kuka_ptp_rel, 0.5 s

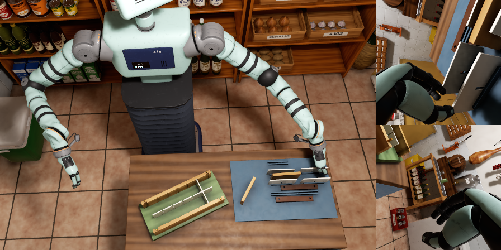R joints 11 61 -15 117 57 -57 17, 475 -320 203, 39 -16 -91, 79 56 24, 24, tips 13 21 105, 18 57 105, 3 57 105. L joints 8 51 14 64 56 -53 -20, 423 688 88, 1 45 -89, -100 1 0, 20, tips 13 -23 105, 18 -56 106, 4 -56 105. Torso joints 400. Base. Camera 910 164 1487, -45 -2 -89, 4 100 -4

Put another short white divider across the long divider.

R: PTP_REL {A1 0.04, A2 -0.01, A3 -0.02, A4 -0.05, A5 0.03, A6 0.01, A7 -0.03}
R: GRIP(23.9)
L: PTP_REL {A1 0.66, A2 -0.99, A3 -1.05, A4 -3.18, A5 -0.56, A6 3.41, A7 -2.51}
L: GRIP(20.5)
